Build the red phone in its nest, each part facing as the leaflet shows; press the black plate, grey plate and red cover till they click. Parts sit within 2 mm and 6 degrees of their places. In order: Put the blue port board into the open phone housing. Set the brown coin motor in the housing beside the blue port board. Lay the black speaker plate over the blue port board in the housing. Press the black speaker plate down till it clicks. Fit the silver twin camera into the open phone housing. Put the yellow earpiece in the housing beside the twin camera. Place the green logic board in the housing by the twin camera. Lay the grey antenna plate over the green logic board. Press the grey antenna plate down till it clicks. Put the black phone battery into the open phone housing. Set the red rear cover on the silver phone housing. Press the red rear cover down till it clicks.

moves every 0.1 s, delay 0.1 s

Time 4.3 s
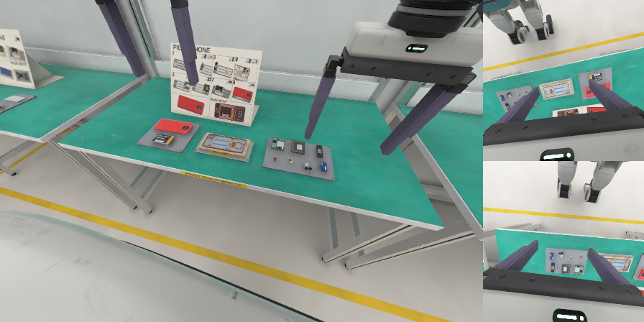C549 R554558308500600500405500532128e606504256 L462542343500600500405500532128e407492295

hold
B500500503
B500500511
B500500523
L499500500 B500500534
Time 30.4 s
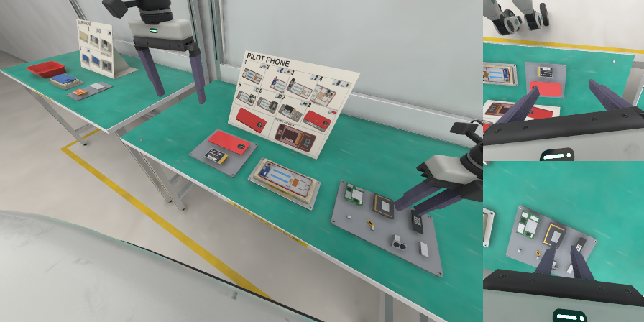C549 R619608294499600501594501466037e634527221 L459564364500600500405500532128e413501305

R521509489500516499500
R513508493500512500500
R507506497500508500500
R503503499500504499500
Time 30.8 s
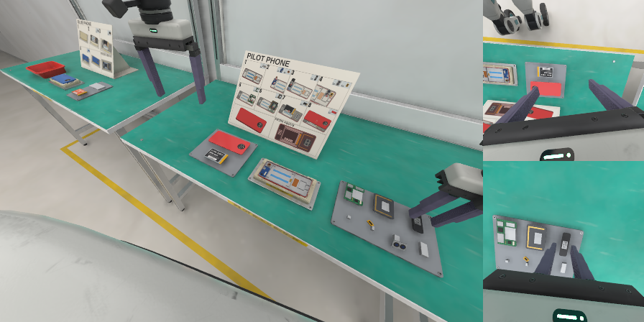C549 R625611291500600501586501449037e635529217 L459564364500600500405500532128e413501305

hold
hold
R500504502499500501500
R500509502499499501500
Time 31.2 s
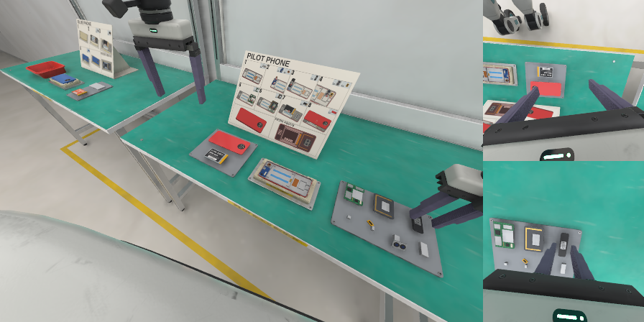C549 R625612291500600501585500447037e635529217 L459564364500600500405500532128e413501305

R501509502
R500507501
R500504500
R500503500
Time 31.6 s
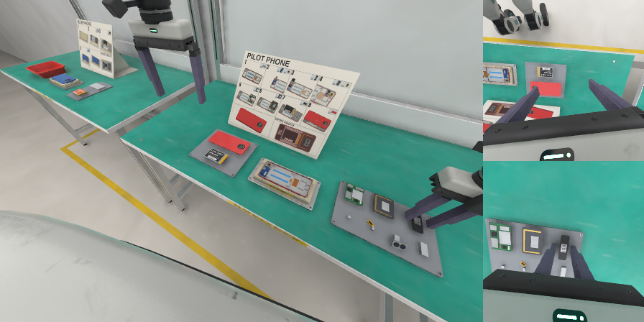C549 R625616291500600500585500448037e635530219 L459564364500600500405500532128e413501305

hold
hold
R500500500500500500482
hold
hold
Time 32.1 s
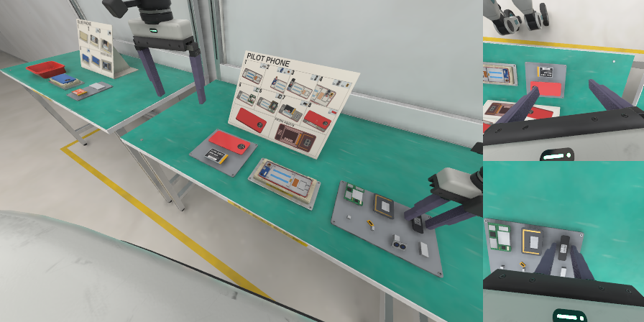C549 R626616291500600500585500448037e635530219 L459564364500600500405500532128e413501305

hold
R500499500
R500496500
R500492500
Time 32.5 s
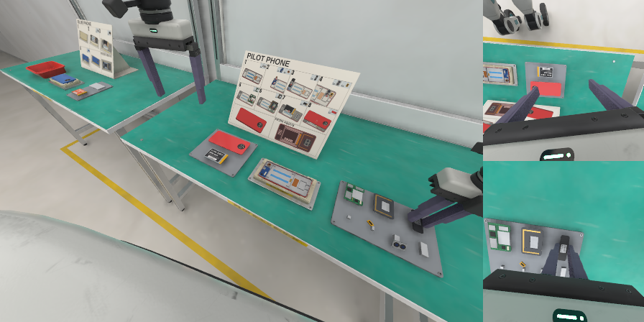C549 R625616291500600500585500448021e635530219 L459564364500600500405500532128e413501305

R500487500
R500485500
R500490500
hold
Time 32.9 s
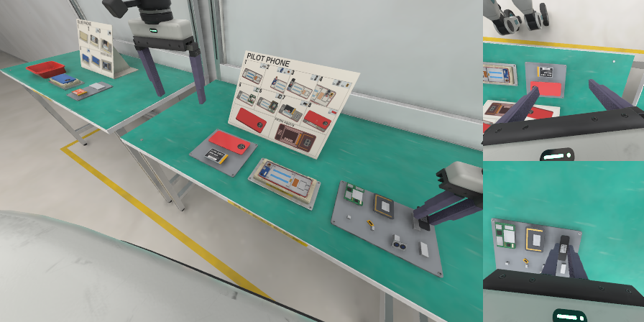C549 R626610291500600500585500448021e635529218 L459564364500600500405500532128e413501305

hold
R492498503
R483496507e497493511
R474495511
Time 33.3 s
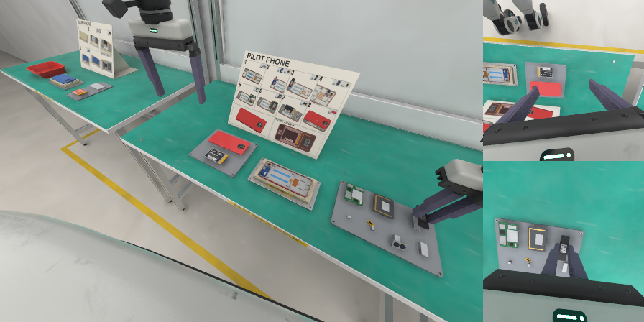C549 R623609292500600500585500448021e634529218 L459564364500600500405500532128e413501305

R467495515
R458495518
R453496520
R452496521e485490535
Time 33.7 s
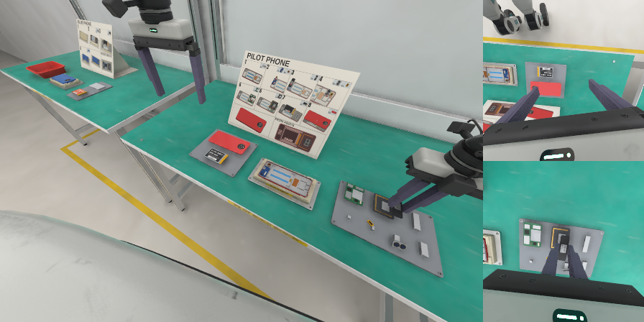C549 R607607299500600500585500448021e632525228 L459564364500600500405500532128e413501305

R452497521
R452498521
R452499521
R452499521
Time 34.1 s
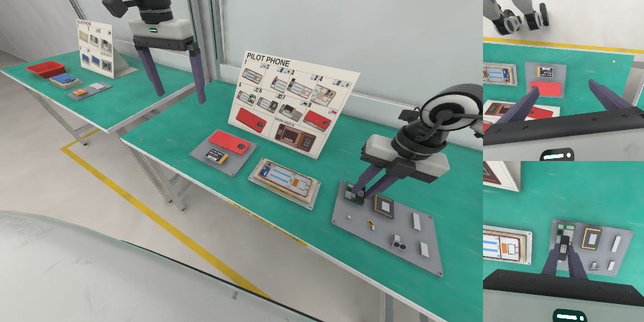C549 R586606309500600499585500448021e624522244 L459564364500600500405500532128e413501305

R452499521
R452500521e469497534
R452500521e467498532
R452501521e465500530
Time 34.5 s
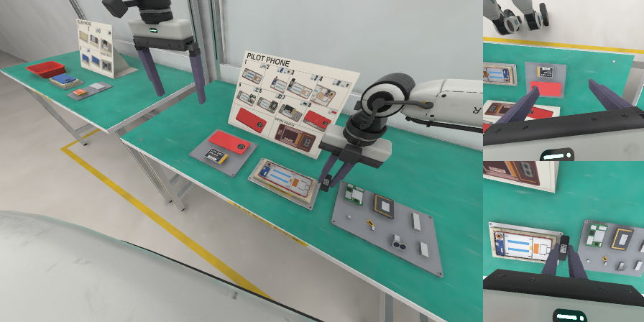C549 R564606318500600499585500448021e612521260 L459564364500600500405500532128e413501305

R453502521
R453503521
R453504521
R456505519
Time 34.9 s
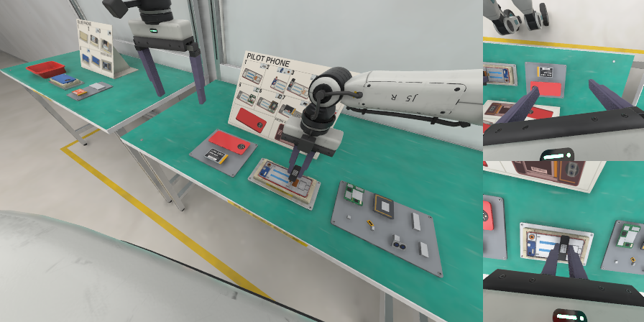C549 R541607329500600499585500448021e590523275 L459564364500600500405500532128e413501305

R462505516
R471506513
R479506510
R487506506
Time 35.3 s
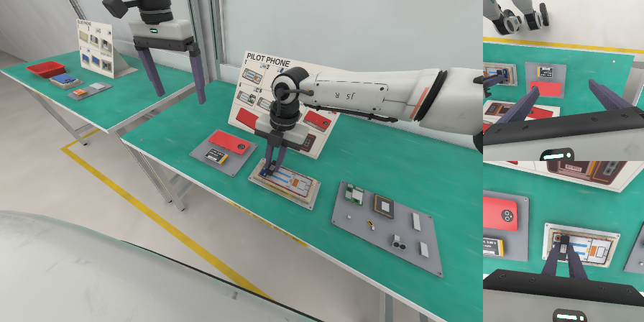C549 R528610334500600499585500448021e579526280 L459564364500600500405500532128e413501305

R493504504
R497502502
hold
hold
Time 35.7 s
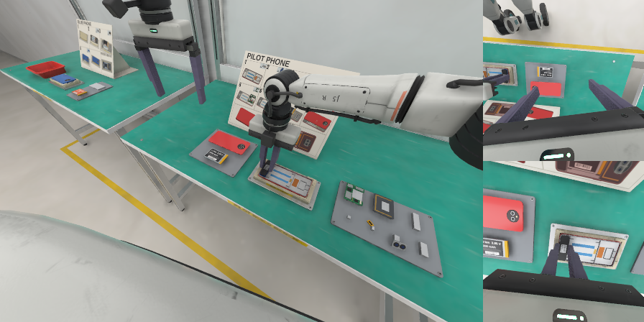C549 R525611335500600500585500448021e575528282 L459564364500600500405500532128e413501305

R500501500
R500502499501500499500
R500503499
R500502500
R500502500
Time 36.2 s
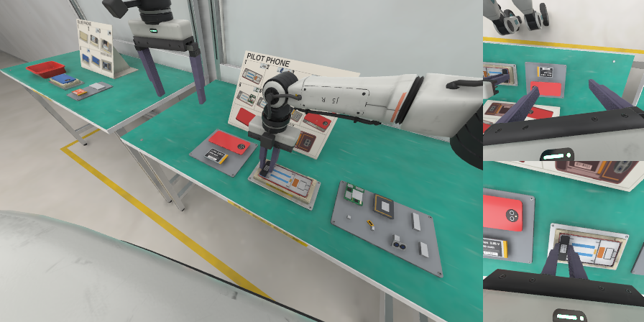C549 R525612335501600501585500448021e575528282 L459564364500600500405500532128e413501305

R500502500499500500506
hold
hold
hold
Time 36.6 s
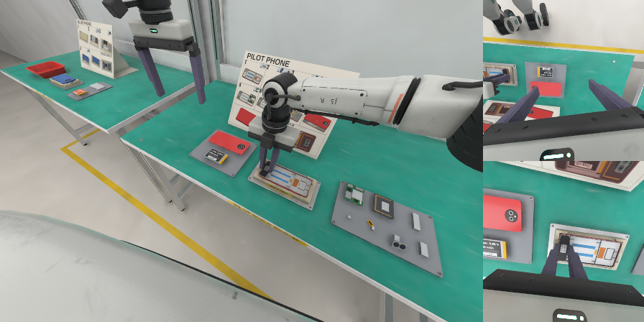C549 R525612335501600500585499448027e575529282 L459564364500600500405500532128e413501305

hold
R500498500
R500495500
R500494500
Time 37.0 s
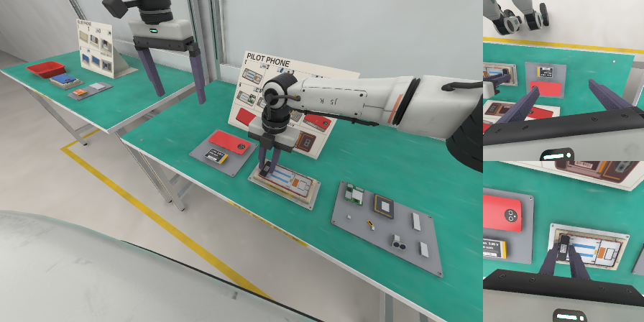C549 R525612335501600500585499448027e574529282 L459564364500600500405500532128e413501305

R500494500
R500496500
hold
hold
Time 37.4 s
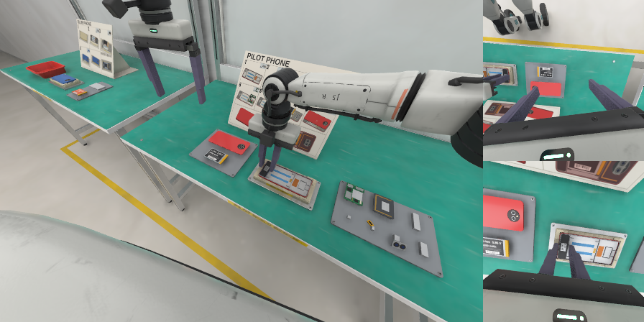C549 R525610335501600500585499448027e575527282 L459564364500600500405500532128e413501305

R500500501500500500472
hold
R500500500
hold
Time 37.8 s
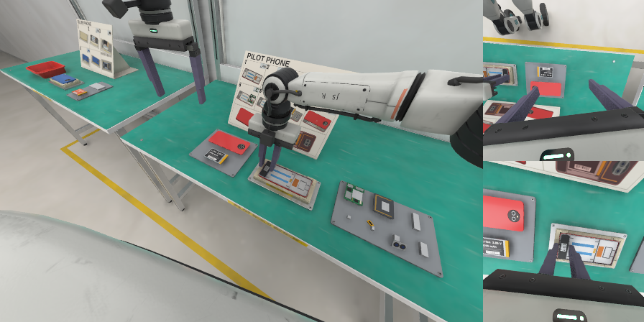C549 R525610335501600500585499448021e574527282 L459564364500600500405500532128e413501305

hold
hold
hold
R501503500
R502506499501500501500
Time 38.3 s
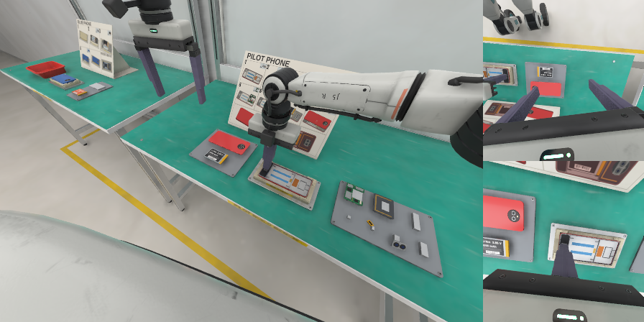C549 R525610335501600500585499448000e575527282 L459564364500600500405500532128e413501305

R501507499
R500506500
R499507500
R500509500
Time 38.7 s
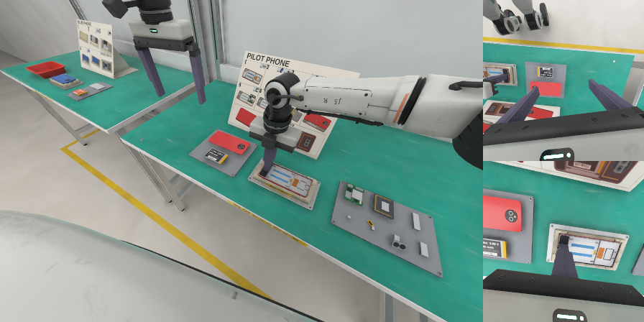C549 R525612335500600501585500448000e576528282 L459564364500600500405500532128e413501305

R500512500
R500515500
hold
R500514500
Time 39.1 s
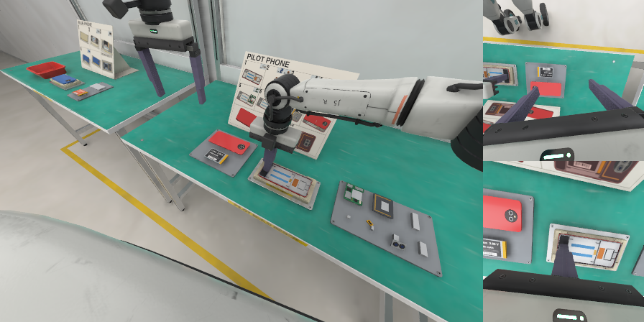C549 R526613336500600501585501448000e576529282 L459564364500600500405500532128e413501305

hold
hold
R500506500
R500498500
R500494500
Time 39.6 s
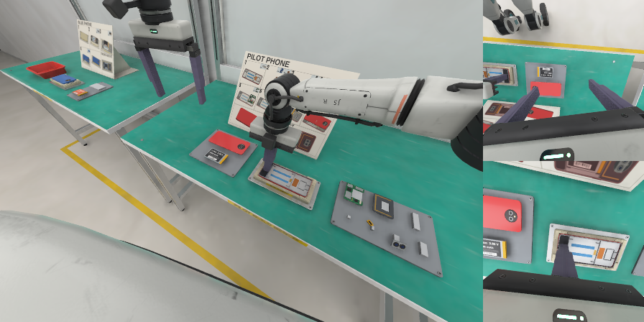C549 R526612335500600500586500448000e576528281 L459564364500600500405500532128e413501305

R500490499500500500540
R506491495500499500540
R513493490500499500540
R523493484500499500540
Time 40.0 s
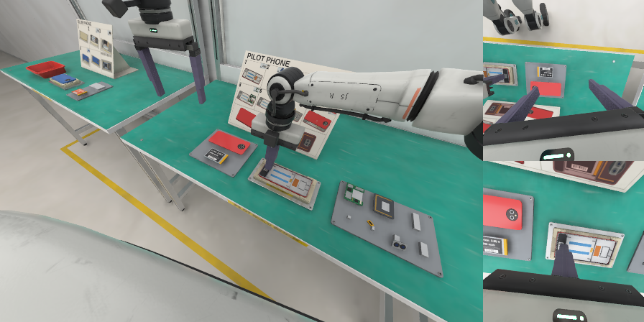C549 R527609334500600500586500449000e577527281 L459564364500600500405500532128e413501305

R530493477500498500540
R536493473500497500523
R540495470e541487476
R543496468499498500500
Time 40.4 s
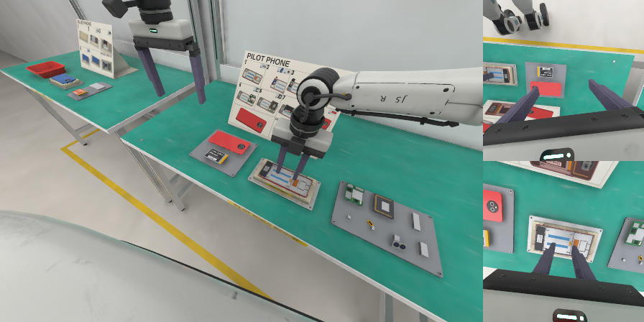C549 R541606323500600501588501452041e593522274 L459564364500600500405500532128e413501305

R543497468499498500500
R543498468499498499500
R542499468499497499500
R542500468
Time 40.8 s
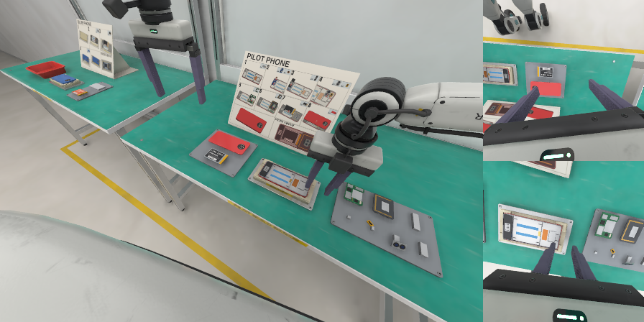C549 R562605307500600501589501455041e615519256 L459564364500600500405500532128e413501305

R543501468499498500500
R543502469499498500500e528502456
R542503469499498500500
R542504469499497499500
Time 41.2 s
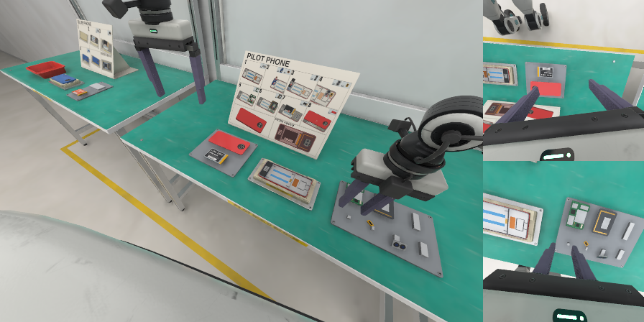C549 R581605293499600501591501458041e628520236 L459564364500600500405500532128e413501305

R542506469
R538508471499498500500
R532509475499498500500
R525510481500498499500
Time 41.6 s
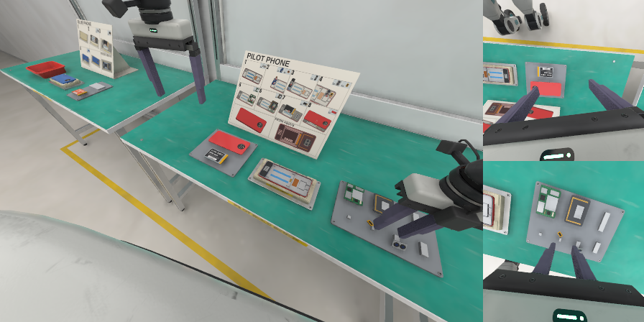C549 R598608280499600501592501461041e634527216 L459564364500600500405500532128e413501305

R518510487500498499500
R512508492
R507506496499499500500
R502503498
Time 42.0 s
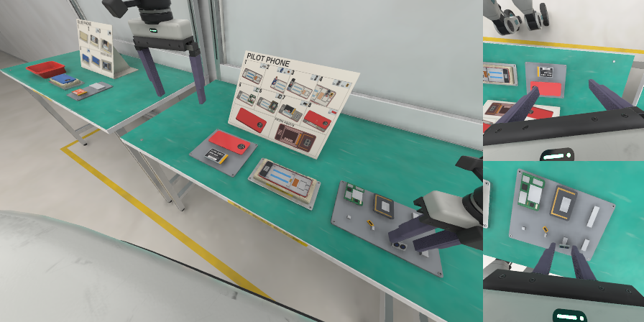C549 R603612276500600501593501463041e635530210 L459564364500600500405500532128e413501305

hold
R500500500
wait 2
R500502500500500499500
R499504500
